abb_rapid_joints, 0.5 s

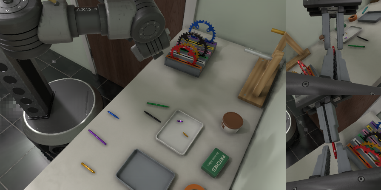R joints 73 52 -78 69 -67 34 171, 584 -332 139, 6 73 -69, 85 32 42, 14. L joints 39 -15 -54 60 -16 -10 164, 576 -301 134, 42 -89 -18, -74 -22 -64, 3. Torso joints 761. Camera 527 -906 594, 3 63 -78, 100 -8 -3
T_ROB_R: MoveAbsJ [73.3,51.6,-77.8,69.1,-66.9,34.1,170.6], vmax, fine, tool0;
T_ROB_R: g_MoveTo 14.1;
T_ROB_L: MoveAbsJ [39.4,-15.0,-53.7,59.9,-16.2,-9.7,163.6], vmax, fine, tool0;
T_ROB_L: g_MoveTo 3.1;
Set_torso [760.6];

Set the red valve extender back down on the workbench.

T_ROB_R: MoveAbsJ [72.9,51.0,-77.9,68.4,-66.5,34.0,170.3], vmax, fine, tool0;
T_ROB_R: g_MoveTo 0.0;
T_ROB_L: MoveAbsJ [39.4,-15.0,-53.7,60.0,-16.2,-9.9,163.7], vmax, fine, tool0;
T_ROB_L: g_MoveTo 0.0;
